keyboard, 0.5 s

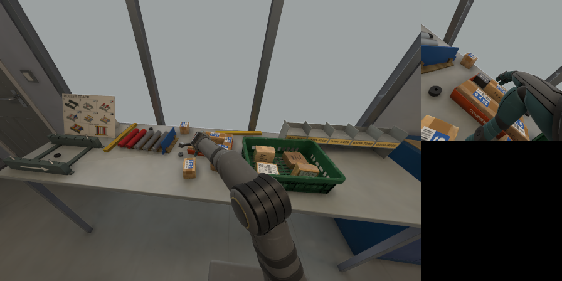R -68 464 583, -17 94 31, 12 -29 95, 81, tips 13 -23 96, 18 101 96, 3 102 98. Base. Camera 1443, 0 60 80, 100 0 0

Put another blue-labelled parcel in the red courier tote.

> d1 f1 w1 B -34 11 -0.1
